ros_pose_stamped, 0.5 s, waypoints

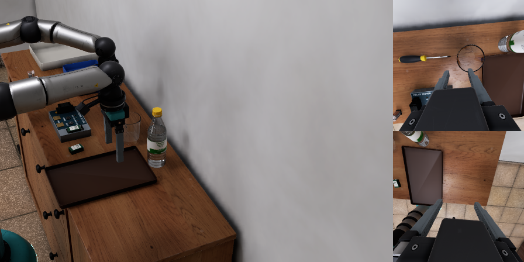R 389 -395 259, 0 0 -100, 0 -100 0, 80. L 537 3 126, 14 -5 -99, -1 -100 5, 46. Camera 19 -1542 1160, 39 72 -57, 89 -45 5
right_pose: {position: {x: 0.3894, y: -0.3954, z: 0.2594}, orientation: {x: 1.000, y: 0.000, z: 0.000, w: 0.000}}
right_gripper: {position: 0.0800}
left_pose: {position: {x: 0.5367, y: 0.0026, z: 0.1256}, orientation: {x: 0.997, y: -0.002, z: 0.069, w: 0.024}}
left_gripper: {position: 0.0460}

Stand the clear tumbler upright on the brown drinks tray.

right_pose: {position: {x: 0.3892, y: -0.3955, z: 0.2595}, orientation: {x: 1.000, y: 0.000, z: 0.000, w: 0.000}}
left_pose: {position: {x: 0.5466, y: 0.0030, z: 0.1240}, orientation: {x: 0.996, y: 0.002, z: 0.085, w: 0.024}}
